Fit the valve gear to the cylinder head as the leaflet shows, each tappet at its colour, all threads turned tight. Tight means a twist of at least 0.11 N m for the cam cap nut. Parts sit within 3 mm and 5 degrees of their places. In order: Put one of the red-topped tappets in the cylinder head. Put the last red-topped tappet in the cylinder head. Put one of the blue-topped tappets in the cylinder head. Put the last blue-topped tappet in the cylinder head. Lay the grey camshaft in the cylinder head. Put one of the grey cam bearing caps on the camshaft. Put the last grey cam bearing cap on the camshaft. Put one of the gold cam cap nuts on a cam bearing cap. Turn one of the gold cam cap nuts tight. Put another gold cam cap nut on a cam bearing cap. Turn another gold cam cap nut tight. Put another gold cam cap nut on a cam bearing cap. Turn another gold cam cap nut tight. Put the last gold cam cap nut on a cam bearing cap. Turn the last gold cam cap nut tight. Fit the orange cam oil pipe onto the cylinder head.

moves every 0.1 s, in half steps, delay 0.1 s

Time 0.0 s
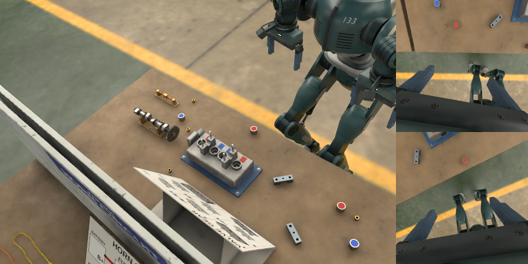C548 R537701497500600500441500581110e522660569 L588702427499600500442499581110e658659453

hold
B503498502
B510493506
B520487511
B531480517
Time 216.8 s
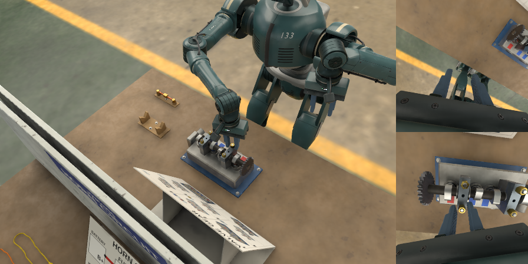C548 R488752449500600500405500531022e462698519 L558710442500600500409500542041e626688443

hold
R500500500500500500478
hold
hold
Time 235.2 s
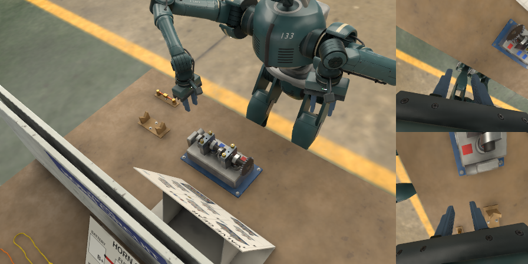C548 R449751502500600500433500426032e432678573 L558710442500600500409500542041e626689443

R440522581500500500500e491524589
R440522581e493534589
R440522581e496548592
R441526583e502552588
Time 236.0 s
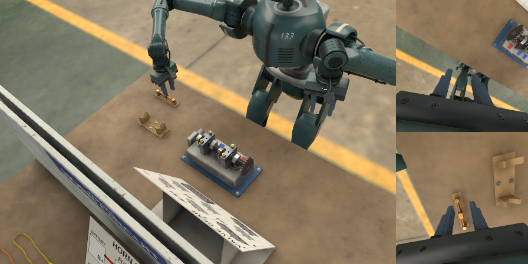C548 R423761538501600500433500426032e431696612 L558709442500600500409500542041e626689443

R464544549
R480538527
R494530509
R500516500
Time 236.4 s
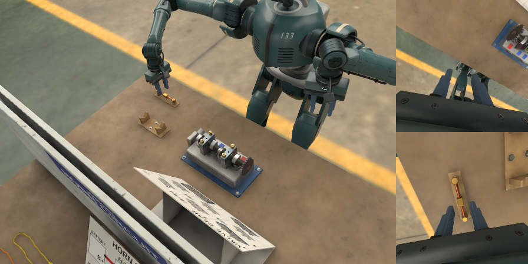C548 R416770549501600500433500426032e434701620 L558710442500600500409500542041e626689443

hold
hold
hold
R503518500
R507534502
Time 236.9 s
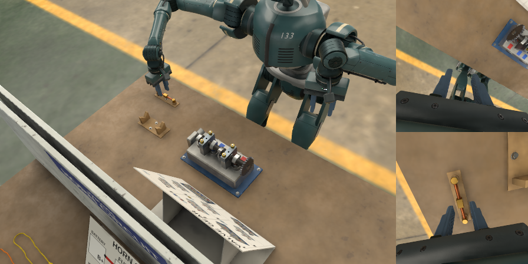C548 R416772549500600500433500426032e434702620 L558710442500600500409500542041e626689443

R507538502
R503528500498502501500
R500516500
hold
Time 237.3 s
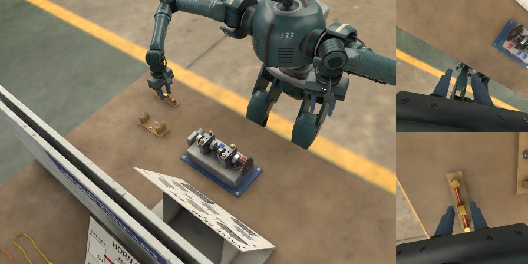C548 R417779549500600500433500426032e433703619 L558710442500600500409500542041e626689443

hold
R500500500500498500468
hold
R500500500500500500500
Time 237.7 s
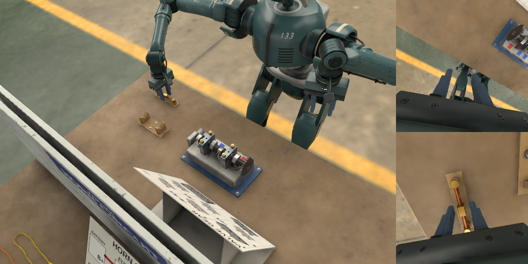C548 R416780549500600500433500426027e433703619 L558710442500600500409500542041e626689443

hold
hold
hold
R500498500
R500484500
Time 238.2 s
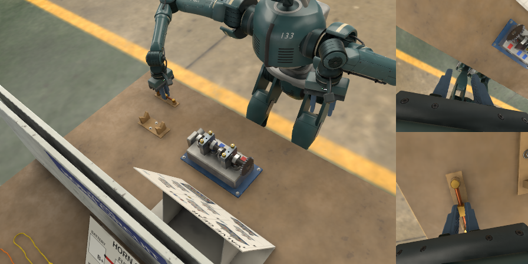C548 R416780549500600500433500426013e433703619 L558710442500600500409500542041e626689443

R502466499
R506442488
R516426474
R529426452
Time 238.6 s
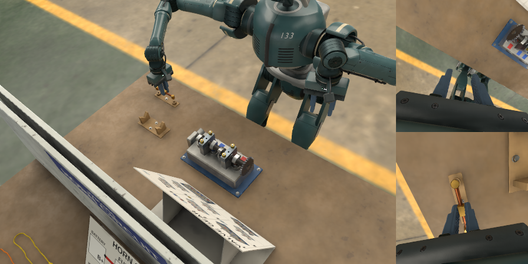C548 R417771548500600499433499426013e434702620 L558710442500600500409500542041e626689443

R542436432
R550448419
R552456415
R552464412
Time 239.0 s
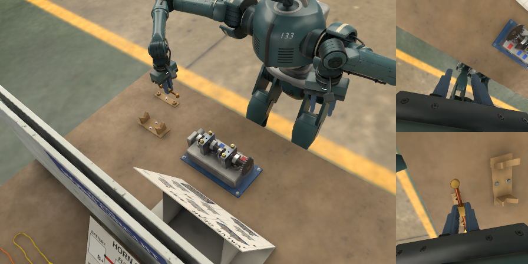C548 R427757533499600500433499426013e430696610 L558710442500600500409500542041e626689443

R554468411
R554470411
R553472409e504466403
R554474408e511466403
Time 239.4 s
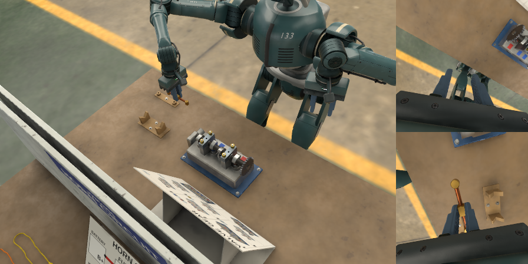C548 R438750513500600500433500426013e428689590 L558710442500600500409500542041e626689443

R554474408
R555476410
R554478408
R554480408
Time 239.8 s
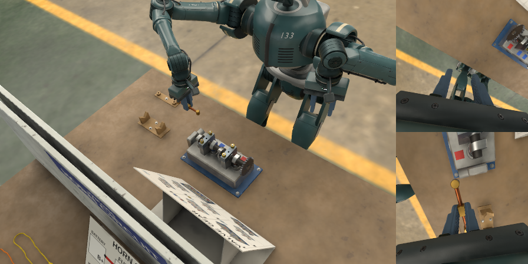C548 R450745493499600500433500426013e431683568 L558710442500600500409500542041e626688443

R554482408
R556484407
R556488407
R554492408500500500500
